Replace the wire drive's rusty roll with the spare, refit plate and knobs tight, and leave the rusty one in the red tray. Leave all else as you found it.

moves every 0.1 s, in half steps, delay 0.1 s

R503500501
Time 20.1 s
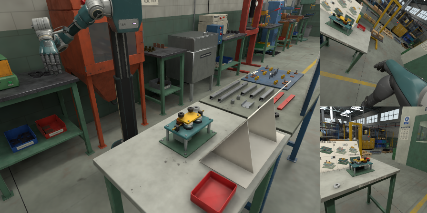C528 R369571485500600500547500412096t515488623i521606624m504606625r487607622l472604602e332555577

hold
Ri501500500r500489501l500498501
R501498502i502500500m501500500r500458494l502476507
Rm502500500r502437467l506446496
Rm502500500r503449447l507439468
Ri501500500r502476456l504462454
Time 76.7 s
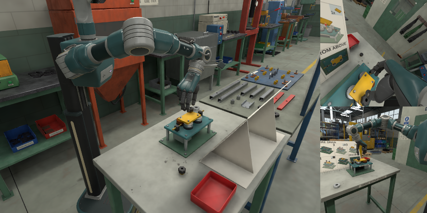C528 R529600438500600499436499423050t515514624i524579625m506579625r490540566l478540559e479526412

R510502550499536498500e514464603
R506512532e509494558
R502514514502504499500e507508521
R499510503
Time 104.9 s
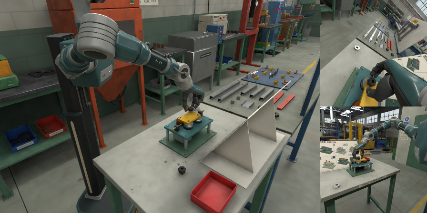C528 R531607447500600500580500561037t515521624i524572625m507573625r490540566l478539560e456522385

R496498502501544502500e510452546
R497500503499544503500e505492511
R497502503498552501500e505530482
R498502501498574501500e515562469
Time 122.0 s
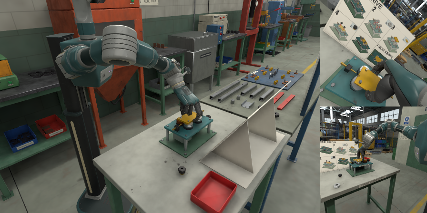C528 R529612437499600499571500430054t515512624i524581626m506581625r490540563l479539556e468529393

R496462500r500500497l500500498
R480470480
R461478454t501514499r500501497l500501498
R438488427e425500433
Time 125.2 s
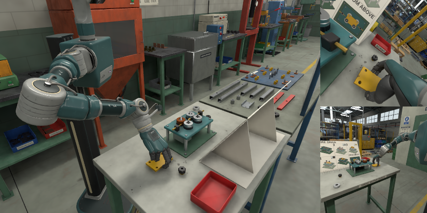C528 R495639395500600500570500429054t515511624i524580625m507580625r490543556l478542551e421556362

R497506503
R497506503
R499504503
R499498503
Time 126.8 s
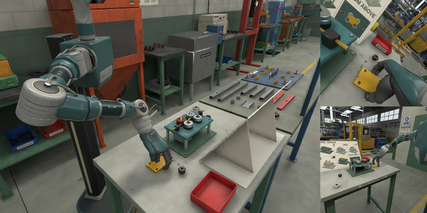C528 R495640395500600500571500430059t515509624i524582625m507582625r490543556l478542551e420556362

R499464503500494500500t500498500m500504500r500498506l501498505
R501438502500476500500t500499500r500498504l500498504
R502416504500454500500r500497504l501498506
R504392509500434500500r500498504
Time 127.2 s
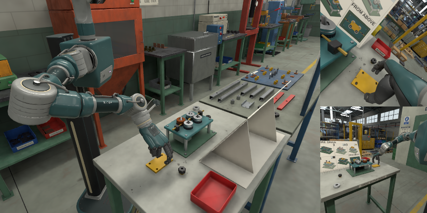C528 R495631395500600500579500438065t515506624i524586625m507586625r490541560l478540555e416555361

R509380520502420499500l501499504
R529392548501412497500t500501500
R547420580501410497500r500500502
R564454603500412500500e580462501
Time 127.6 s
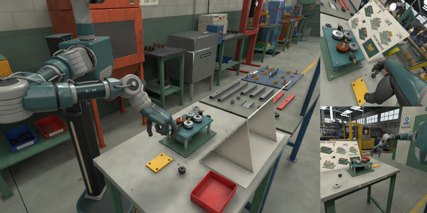C528 R498609401500600500599500490065t515507624i524586625m507587625r490539564l479539559e402553361

R568478612500412500500r500501501e603456508
R566492611502412499500r500501501e614462518
R557498601502416499500e607476524
R546500582502436499500
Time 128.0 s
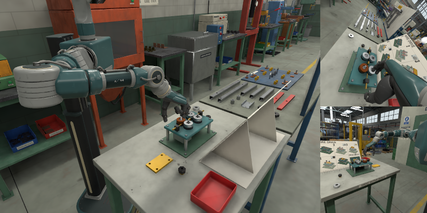C528 R512604423499600500587501550065t515507624i524586625m507587625r490540566l479539559e422545363

R533504562502456499500
R517510538502478499500
R507516521
R502514510
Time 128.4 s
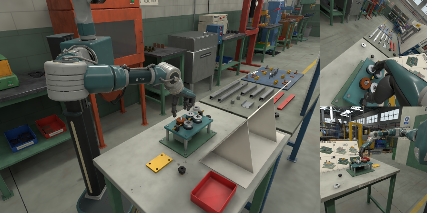C528 R519606434499600500570500571065t515507624i524586625m507587625r490540566l479539559e437544367

R500508504
hold
hold
hold
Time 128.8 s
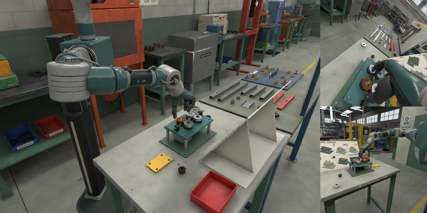C528 R519607435500600501570500571065t515507624i524586625m507587625r490540566l479539559e439545368

hold
R499512503t500503500i500497500m500497500
R499524503t500505500i500495500m500495500
R498530501497500499500i500495500
R498528501t500505500i500495500m500495500
R497526503t500504500i500495500m500495500
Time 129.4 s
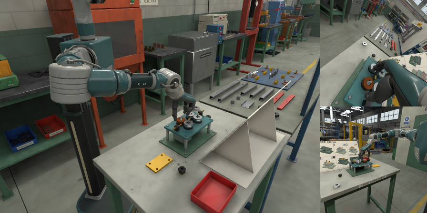C528 R519611434500600500570500571057t515511624i524582625m507582625r490540566l479539559e439546368

R497524503t500504500i500495500m500495500e505504502
R497514503t500504500i500495500m500495500
R499506503t500504500i500495500m500495500
Rt500504500i500495500m500495500
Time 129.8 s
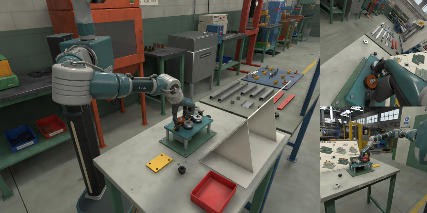C528 R519616434500600499570500571046t515516624i524576625m506577625r490540566l479539559e440547368

Rt500504500i500495500m500495500
Rt499504500i500495500m500495500
Rt499504500i500495500m500495500
Rt500501500i500499500m500499500
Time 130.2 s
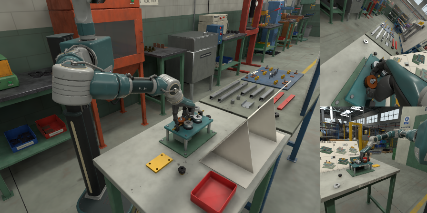C528 R519616434500600500570500571036t515520625i524570626m506570625r490540566l479539559e440547368

Rt501507499i499497499m500498499r500500499l500501499
Rt501514497i499494498m500495498r500500497l500500498
Rt501518496i499491498m499492497l501500497
Rr500500497l501500497
R497486503t501517496i499490498m500491497r500500497
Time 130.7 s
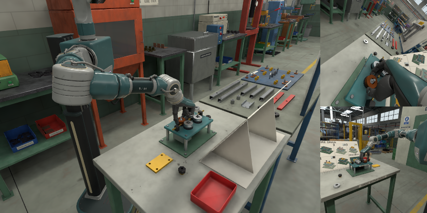C528 R519616434500600499570500571033t515522624i524570625m506570625r491540563l479539557e440547368

R497472503l500500498
R499462503r499500497l500500498
R499462503
R499460498r500501497l500501498
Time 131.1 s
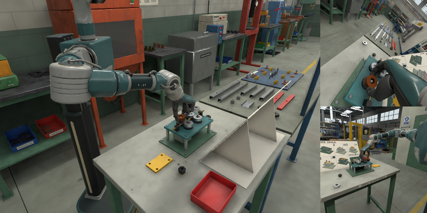C528 R519611434500600500570500571033t515522624i524569625m507569625r490540560l479539554e439546368

R499462487
R502474455500504500500
R504486417500510500500t502517496r500501498l500501498e455506483
R506496383500512500500e448510482
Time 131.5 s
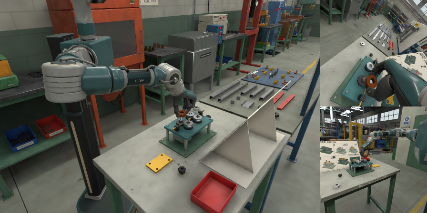C528 R520605428500600499572500570033t515522624i524569625m507569625r491541558l479540553e436545367

R508500367500512500500
R509508360498512501500m499492498r499501499l500501499
R509516360498512501500
R509530364498512501500e482518495
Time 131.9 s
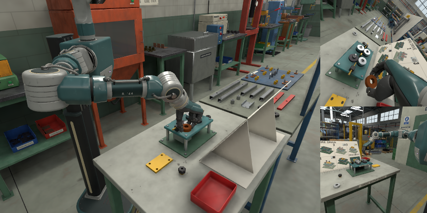C528 R521606400500600500577500563033t515522624i524569625m506569625r490542556l478541551e426548363

R511544370499512498500e495516498
R523556377499512498500
R541562387497512499500
R562562404498512501500
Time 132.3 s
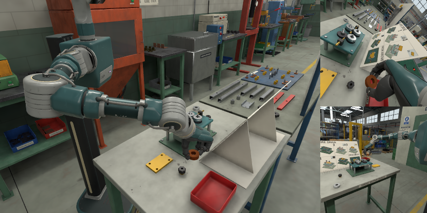C528 R525616373500600500582500557033t516522624i524569625m506569625r490542556l478542551e425552363

R573560423497512499500
R561552450497510499500
R538542472497508499500
R517522490
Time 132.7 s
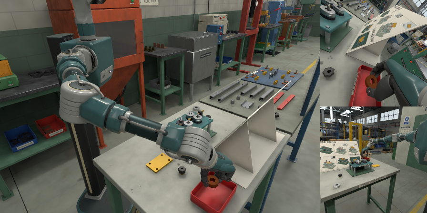C528 R538628358499600500586500550033t516522624i524569625m506569625r490542556l478542551e442559368

hold
hold
hold
hold
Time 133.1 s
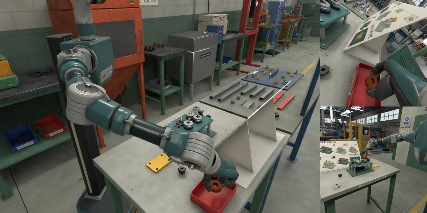C528 R540630357500600500587500549033t516522624i524569625m506569625r490542556l478542551e445562370

hold
R498496505
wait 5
R499500503502502499500
R499506503
